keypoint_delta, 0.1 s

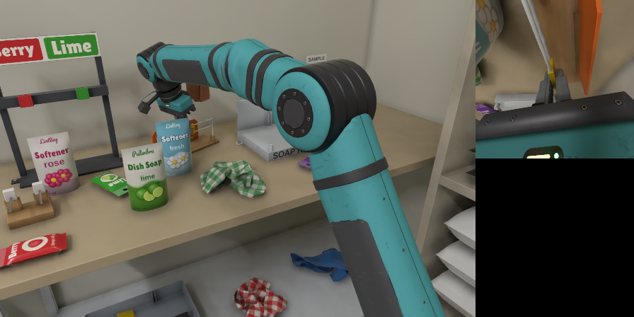R -159 383 999, 24 94 24, -72 0 69, 7. Base. Camera 457, -1 43 90, 100 2 0

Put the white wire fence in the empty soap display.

R518458500496501502506501493 B500500500
